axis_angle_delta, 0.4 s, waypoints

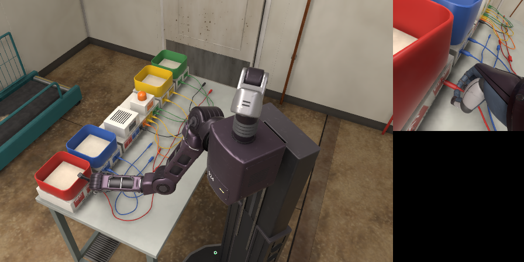R 415 -447 25, 40 -17 -90, -79 -57 -24, 0, tips 15 29 90, 16 44 91, 5 36 62, -8 34 55, -18 33 49. Base. Camera 511 497 1262, -37 -61 -70, -87 49 4

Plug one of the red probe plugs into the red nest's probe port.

position: 1.1 -1.2 0.4; rotation: -0.68 -0.74 0.03 0.1; gripper: 0.0; thumb: 0.2 1.3 -0.6; index: 0.3 -1.1 -0.8; middle: 0.0 0.0 -0.4; ring: 0.0 0.0 -0.4; little: 0.1 0.0 -0.3
